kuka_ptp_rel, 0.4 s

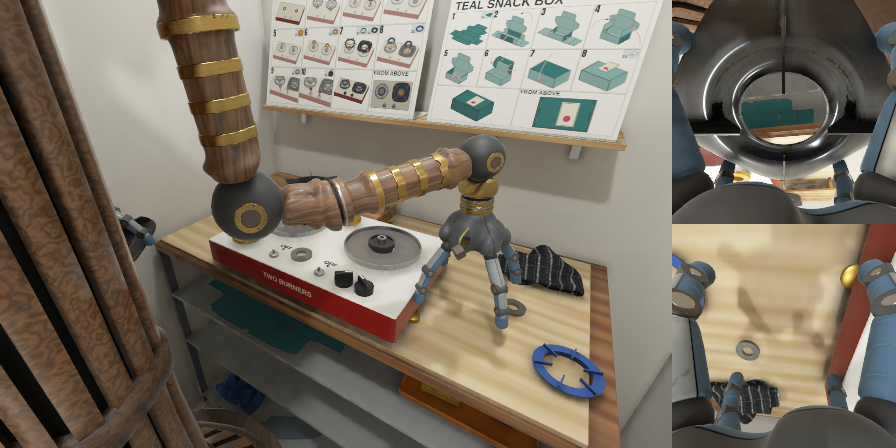R joints 4 -2 62 102 -2 -97 -85, 235 -683 899, -4 -9 -100, 95 31 -6, 195, tips 0 -110 178, 114 1 177, 1 114 177, -110 0 179. L joints -5 -49 -6 138 0 -81 -71, 219 165 945, 14 -10 -98, -17 98 -12, 195, tips 0 126 167, 127 0 167, 0 -127 167, -127 0 167. Torso joints 615. Base. Camera -374 -473 1362, 88 11 -47, 12 -99 -1

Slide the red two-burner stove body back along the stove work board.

R: PTP_REL {A1 0.08, A2 0.14, A3 0.07, A4 -0.12, A5 -0.10, A6 0.03, A7 -0.17}
R: SET_index({index_x -5.7, index_y -2.4, index_z 2.4})
R: SET_middle({middle_x -1.2, middle_y -4.6, middle_z 2.2})
L: PTP_REL {A1 0.01, A2 0.00, A3 -0.12, A4 0.01, A5 -0.13, A6 -0.02, A7 0.07}
L: SET_index({index_x 1.0, index_y 0.0, index_z 0.0})
